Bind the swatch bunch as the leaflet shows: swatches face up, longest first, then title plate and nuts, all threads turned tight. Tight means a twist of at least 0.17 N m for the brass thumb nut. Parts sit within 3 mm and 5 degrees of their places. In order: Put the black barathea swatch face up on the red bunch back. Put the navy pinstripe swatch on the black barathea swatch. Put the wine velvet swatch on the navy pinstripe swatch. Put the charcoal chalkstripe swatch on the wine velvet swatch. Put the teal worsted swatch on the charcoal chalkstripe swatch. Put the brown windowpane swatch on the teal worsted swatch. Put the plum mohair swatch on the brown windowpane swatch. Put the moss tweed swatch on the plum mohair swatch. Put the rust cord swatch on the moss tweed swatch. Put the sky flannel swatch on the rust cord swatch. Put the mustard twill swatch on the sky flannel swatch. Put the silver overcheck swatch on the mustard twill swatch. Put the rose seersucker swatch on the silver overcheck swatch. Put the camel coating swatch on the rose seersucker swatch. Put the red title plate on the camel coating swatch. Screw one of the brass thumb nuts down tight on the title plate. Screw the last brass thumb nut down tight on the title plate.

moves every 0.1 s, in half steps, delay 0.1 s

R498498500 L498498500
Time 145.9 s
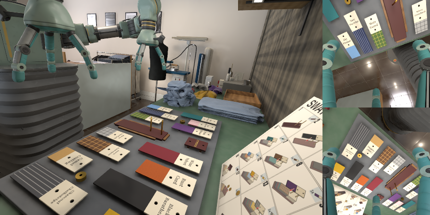C520 R440517345500600500532500595142t500418647i571541647m429541647e400476291 L487516428500600500468500405142t500582647i571459647m429459647e463470494

B503503498
B510510495
B521520489
B530529484
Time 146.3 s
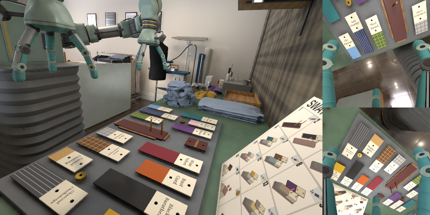C520 R443516345501600500533499594142t500418647i571541647m429541647e404476292 L491515428500600500466500406142t500582647i571459647m429459647e470470494

B538536481
B543540479
B545541477
B543540477
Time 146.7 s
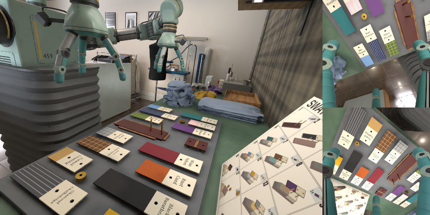C520 R463517351499600500539500592142t500418647i571541647m429541647e418476299 L517517430499600500461499408142t500582647i571459647m429459647e496470496

B539537479
B533531483
B525523487
B515514492
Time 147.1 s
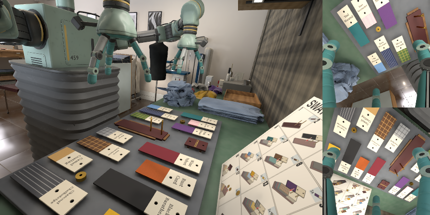C520 R477517353500600500544500590142t500418647i571541647m429541647e429476304 L535517429499600500456499410142t500582647i571459647m429459647e518470497

hold
hold
hold
hold
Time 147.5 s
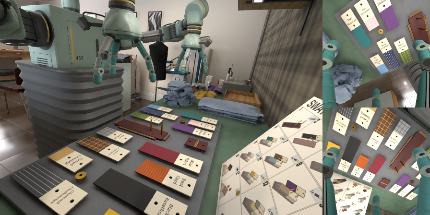C520 R476516353500600500545500590142t500418647i571541647m429541647e430476304 L535516429500600500455500411142t500582647i571459647m429459647e521470497

hold
hold
hold
hold
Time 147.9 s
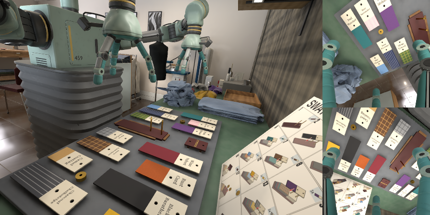C520 R478517353500600500544500590142t500418647i571541647m429541647e431476304 L536517429499600500456500410142t500582647i571459647m429459647e521470497

hold
hold
hold
hold
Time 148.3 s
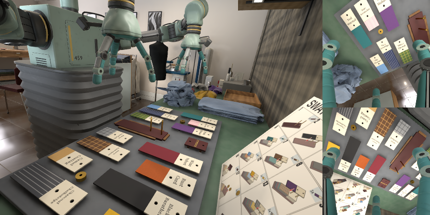C520 R477517353500600500544500590142t500418647i571541647m429541647e430476304 L536516429500600500456500410142t500582647i571459647m429459647e521470497

R504506492t500507500i494497500m506497500 L492512504t500493500i494503500m506503500
R512516482t500512500i490494500m510494500 L482528508t500488500i489506500m511506500
R524536462t500511500i490494500m510494500 L470554514t500489500i490506500m510506500
R537550448t500509499i491495499m509495499 L458578519t500491500i491506500m509506500
